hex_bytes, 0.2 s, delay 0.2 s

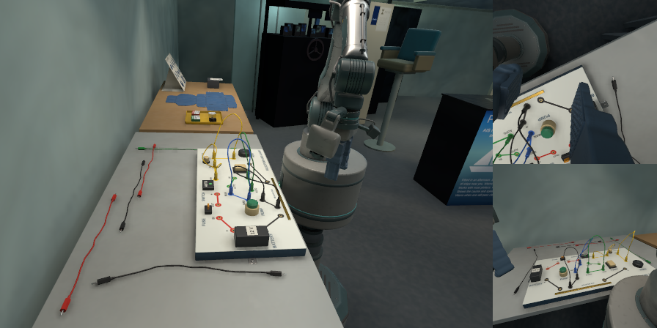R 249 357 708, 0 100 0, -57 0 -82, 55. Base. Camera 629, 3 44 90, 100 -7 0

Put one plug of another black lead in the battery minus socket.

7EB7E97F3800800800633804805802
